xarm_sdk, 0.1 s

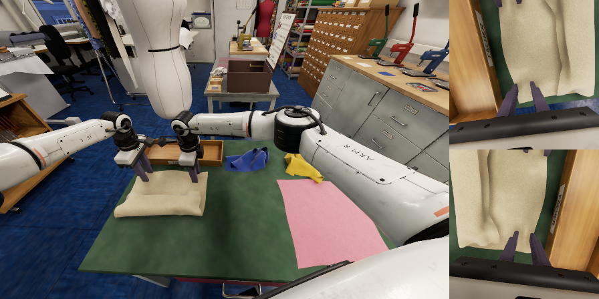R 548 -23 794, 1 0 -100, 94 -33 1, 31. L 613 170 794, 1 -1 -100, -94 34 -1, 33. Base. Head -17 43. Camera 148 -25 1300, 70 -22 -68, -30 -95 0
right.set_servo_cartesian([547.8, -22.6, 793.5, 179.6, -0.2, 70.5])
right.set_gripper_position(207)
left.set_servo_cartesian([613.5, 170.2, 793.5, -179.6, -0.2, -109.9])
left.set_gripper_position(222)
base.move(0.0, 0.0, 0.0)
head.move(-17.3, 43.1)

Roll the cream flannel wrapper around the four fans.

right.set_servo_cartesian([548.8, -22.9, 790.5, 180.1, -0.2, 70.5])
right.set_gripper_position(141)
left.set_servo_cartesian([613.7, 170.3, 790.5, -179.8, -0.2, -109.9])
left.set_gripper_position(155)
